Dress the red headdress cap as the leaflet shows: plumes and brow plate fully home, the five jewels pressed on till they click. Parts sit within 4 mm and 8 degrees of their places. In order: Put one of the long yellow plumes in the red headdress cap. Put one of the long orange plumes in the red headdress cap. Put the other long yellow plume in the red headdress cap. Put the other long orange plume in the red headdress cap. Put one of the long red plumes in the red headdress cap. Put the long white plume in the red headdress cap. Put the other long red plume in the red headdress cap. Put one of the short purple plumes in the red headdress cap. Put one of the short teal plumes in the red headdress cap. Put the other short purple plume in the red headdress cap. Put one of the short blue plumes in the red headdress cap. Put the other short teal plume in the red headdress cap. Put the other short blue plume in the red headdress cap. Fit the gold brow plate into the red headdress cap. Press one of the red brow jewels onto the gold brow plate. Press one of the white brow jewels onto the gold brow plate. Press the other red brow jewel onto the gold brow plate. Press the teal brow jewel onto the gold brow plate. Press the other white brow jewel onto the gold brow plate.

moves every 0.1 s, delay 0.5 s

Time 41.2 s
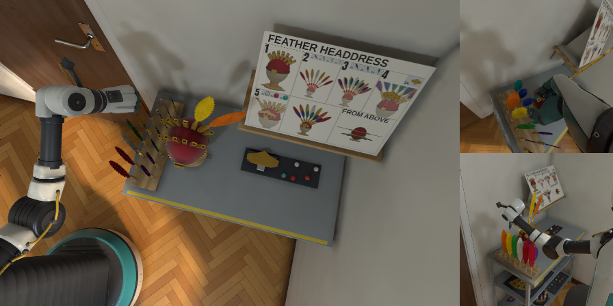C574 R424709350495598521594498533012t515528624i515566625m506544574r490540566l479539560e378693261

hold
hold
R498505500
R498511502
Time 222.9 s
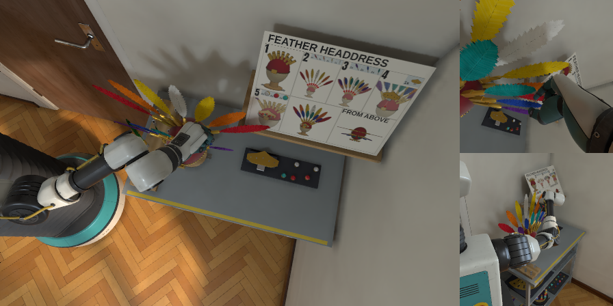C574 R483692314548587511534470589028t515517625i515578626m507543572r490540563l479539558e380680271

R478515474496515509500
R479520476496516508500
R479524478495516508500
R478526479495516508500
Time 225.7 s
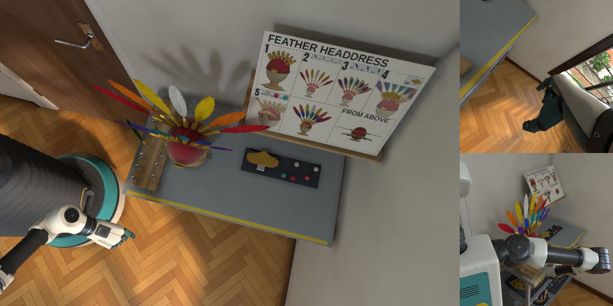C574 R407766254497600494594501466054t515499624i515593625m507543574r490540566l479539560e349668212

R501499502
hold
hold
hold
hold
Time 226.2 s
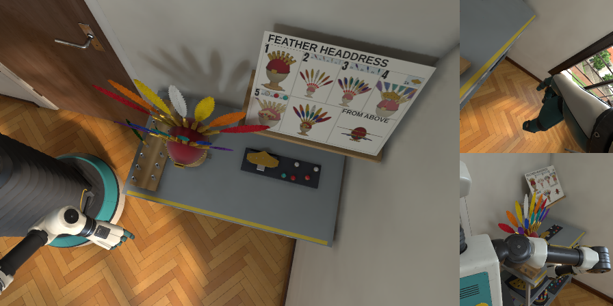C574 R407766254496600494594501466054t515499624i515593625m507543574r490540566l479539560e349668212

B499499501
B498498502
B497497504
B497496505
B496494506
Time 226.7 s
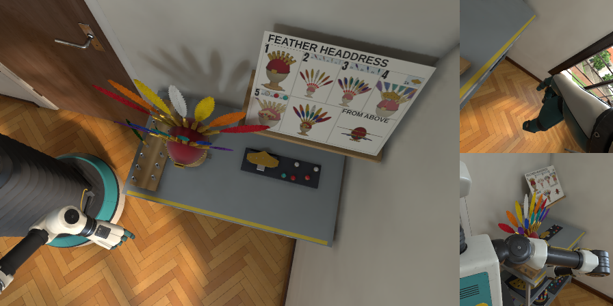C574 R408766254496600494594501466054t515499624i515593625m507543574r490540566l479539560e347671211

B494493508
B493492509
B493491510
B492489512
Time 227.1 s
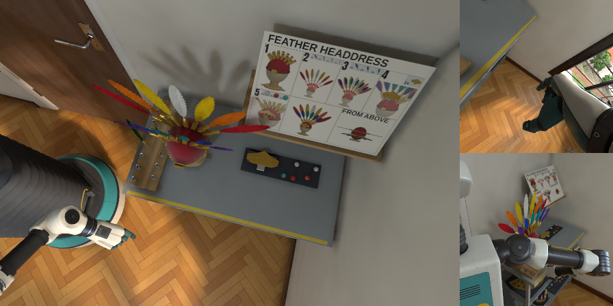C574 R408766254496600494594501467054t515499624i515593625m507543574r490540566l479539560e348671211

B491488513
B490487514
B489486516
B488485517
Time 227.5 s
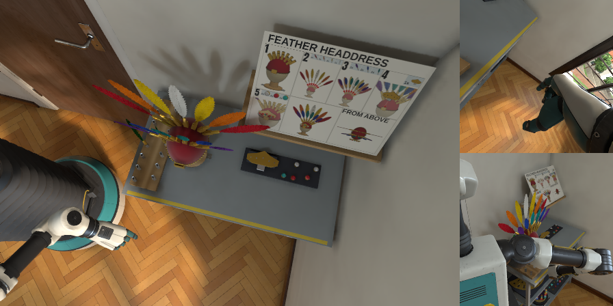C574 R410766253497600494595501469054t515499624i515593625m507543574r490540566l479539560e351671208

B487484518
B486483519
B485482521
B485481522
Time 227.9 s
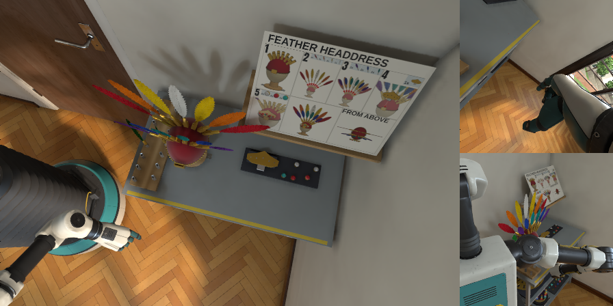C574 R414766252497600493596501474054t515499624i515593625m507543574r490540566l479539560e357671205

B484480522
B483478523
B483478525
B482476526
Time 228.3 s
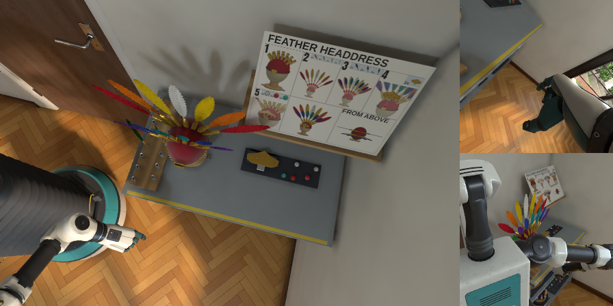C574 R418766252497600493598501479054t515499624i515593625m507543574r490540566l479539560e364671201

B481475527
B481475528
B480475529
B479474529
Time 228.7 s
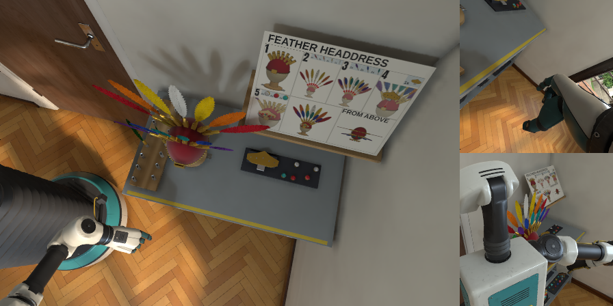C574 R423766251498600493599501486054t515499624i515593625m507543574r490540566l479539560e373671197

R499498502 B478472531
B478471531
B478471532
B478470533
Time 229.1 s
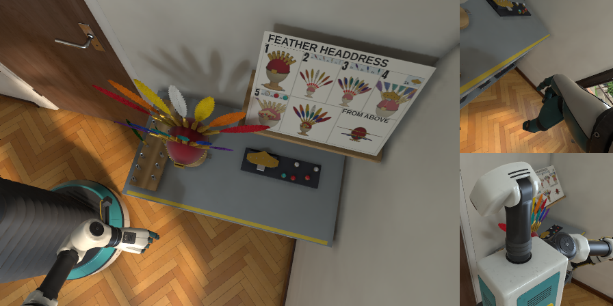C574 R431766250498600493600501496054t515499624i515593625m507543574r490540566l479539560e384671192

B477469534
B476469534
B475468535
B475468536
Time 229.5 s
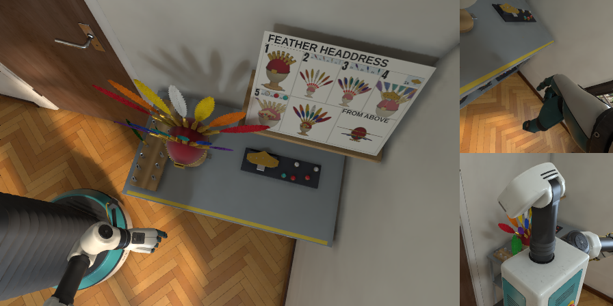C574 R437766250499600493600501504054t515499624i515593625m507543574r490540566l479539560e397671188

B475468536
B475467537
B475466537
B474466537
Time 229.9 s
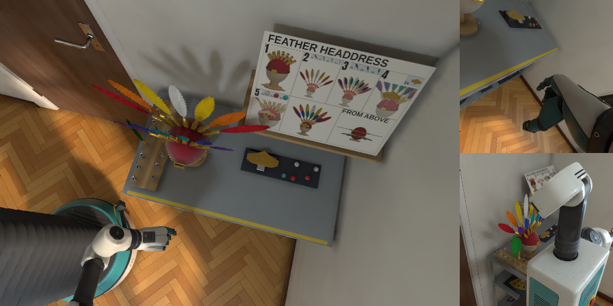C574 R445766252500600493599501515054t515499624i515593625m507543574r490540566l479539560e412671185

B473465538
B474465538
B473465539
B473465539
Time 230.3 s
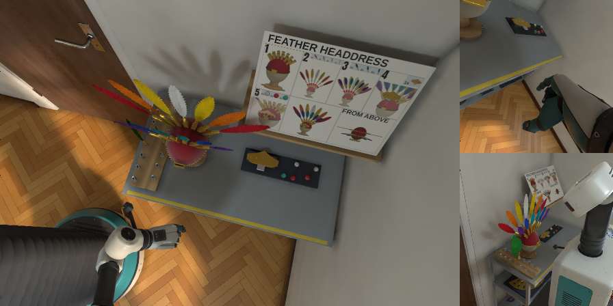C574 R454766254501600493597501525054t515499624i515593625m507543574r490540566l479539560e428671184

B473464540
B473464539
B473464539
B473465539
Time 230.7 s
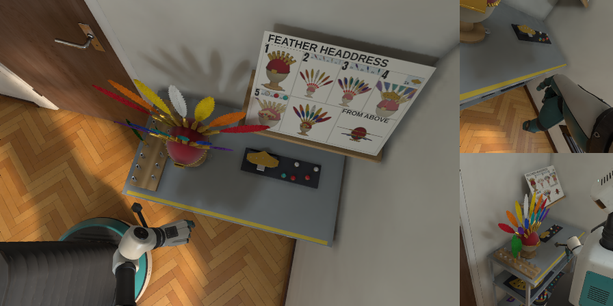C574 R463766257501600493593501538054t515499624i515593625m507543574r490540566l479539560e445671185

B473464540
B473464540
B473464539
B473465539
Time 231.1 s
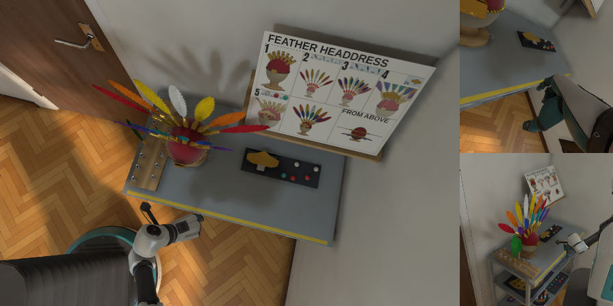C574 R471766261502600493588501547054t515499624i515593625m507543574r490540566l479539560e462671187

B473464540
B473464540
B473465538
B473466538
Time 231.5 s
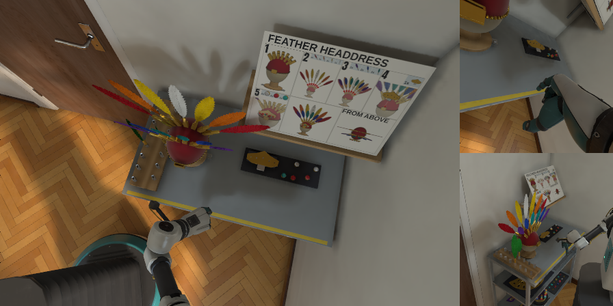C574 R478766266503600493582501558054t515499624i515593625m507543574r490540566l479539560e478671192

B474465538
B475466537
B474466537
B475467537
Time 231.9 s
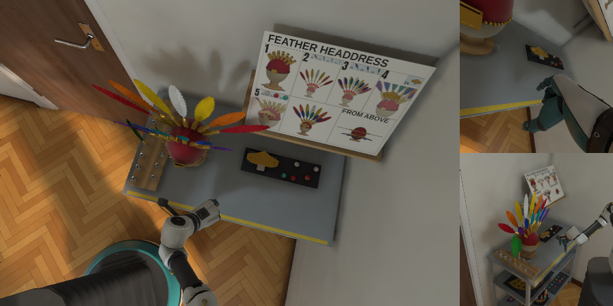C574 R485766272504600494574501567054t515499624i515593625m507543574r490540566l479539560e494671198

B475468536
B475468535
B476468535
B476469535
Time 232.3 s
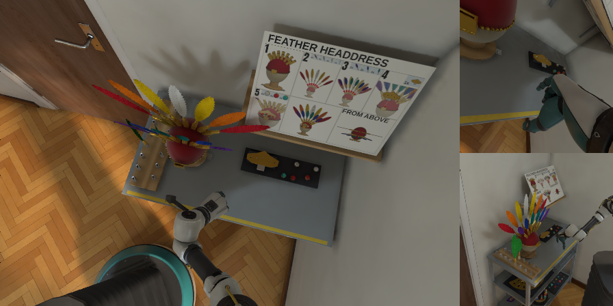C574 R492766279505600494565501576054t515499624i515593625m507543574r490540566l479539560e508671206

B477470534
B477470533
B478471531
B479472530
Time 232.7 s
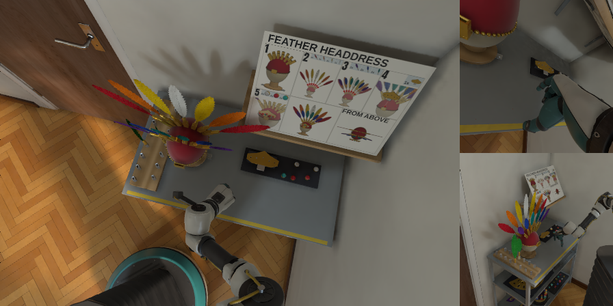C574 R496766285505600495558501582054t515499624i515593625m507543574r490540566l479539560e521671215

B479473530
B479474530
B480475528
B481475527
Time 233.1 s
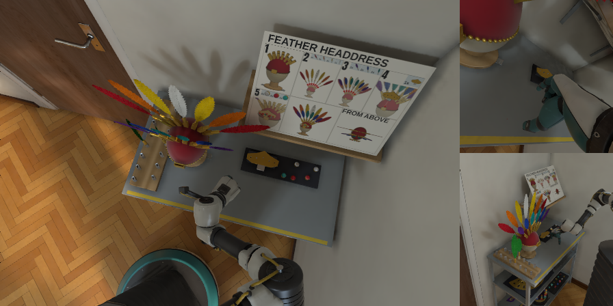C574 R500766292505600495549501587054t515499624i515593625m507543574r490540566l479539560e532671225

B482476527
B482477526
B483478524
B484479523
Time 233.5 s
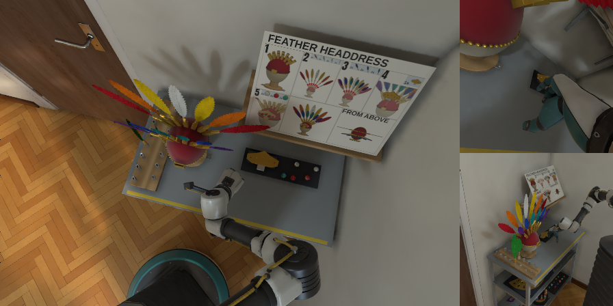C574 R503766298506600496541501591054t515499624i515593625m507543574r490540566l479539560e540671234

B484480522
B485482521
B486483520
B487483519
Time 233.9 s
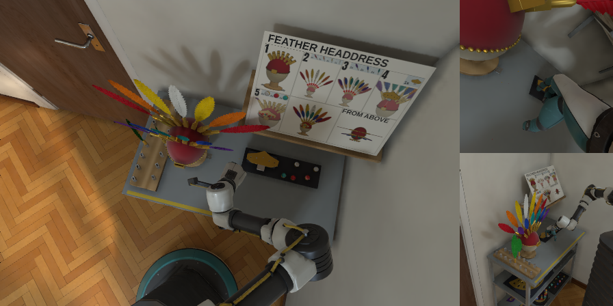C574 R505766304506600496534501594054t515499624i515593625m507543574r490540566l479539560e547671243

B488484517
B489485516
B489487515
B490488514
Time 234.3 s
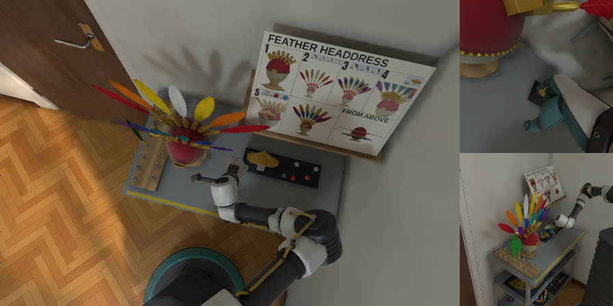C574 R506766309506600497528501596054t515499624i515593625m507543574r490540566l479539560e553671251

B491489512
B492490511
B493491510
B494492509
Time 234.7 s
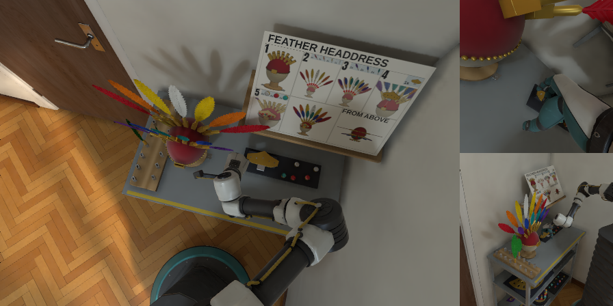C574 R507766313507600497523501597054t515499624i515593625m507543574r490540566l479539560e556671257

B495494507
B496495506
B497496505
B498497503
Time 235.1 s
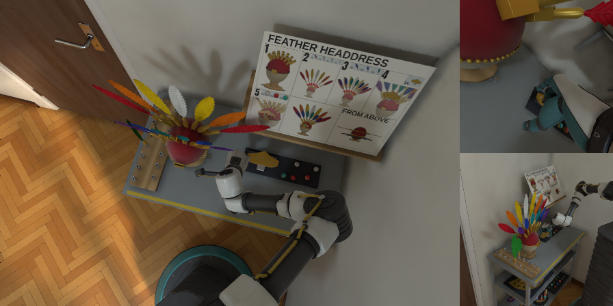C574 R508766315507600497520501598054t515499624i515593625m507543574r490540566l479539560e559671261

hold
hold
hold
hold
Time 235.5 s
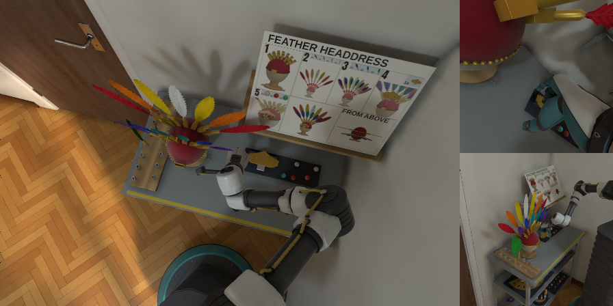C574 R508766317507600497518501598054t515499624i515593625m507543574r490540566l479539560e560671264

B500499494
B499498484
B499498479
B499499486
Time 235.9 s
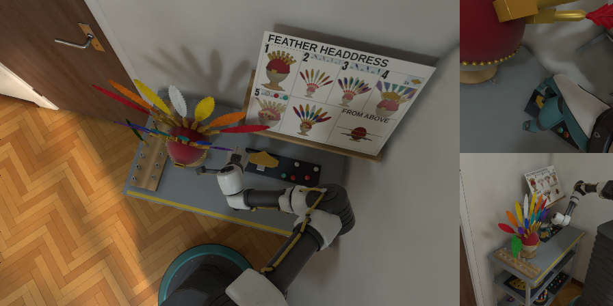C574 R508766317507600497518501598054t515499624i515593625m507543574r490540566l479539560e560671264

hold
hold
hold
hold
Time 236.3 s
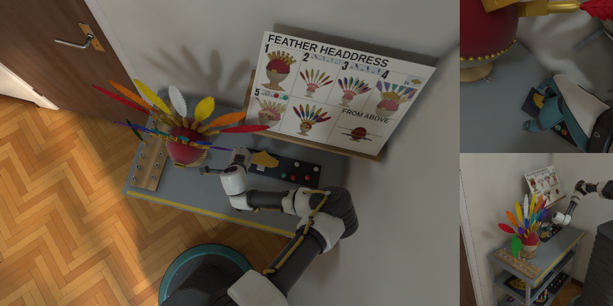C574 R514766316507600497521501598054t515499624i515593625m507543574r490540566l479539560e564671261

hold
hold
hold
hold
